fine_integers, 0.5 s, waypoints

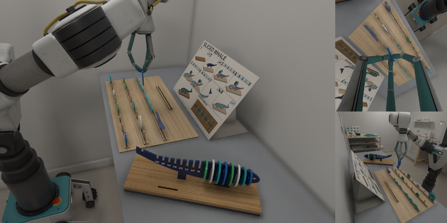R 557 -32 1077, -1 2 -100, -38 93 2, 1, tips 0 -7 198, 8 5 200, -5 1 199. Base. Camera 386 -779 1429, 29 76 -59, 95 -32 5
55706,-3218,107675,6001,-30734,-299,90,0,-657,19821,801,477,19969,-458,80,19898,0,0,0

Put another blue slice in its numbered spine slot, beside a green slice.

59661,-24688,107565,2712,-30925,-461,606,0,443,19421,-999,-723,19169,1135,-431,19205,-19,25,-3
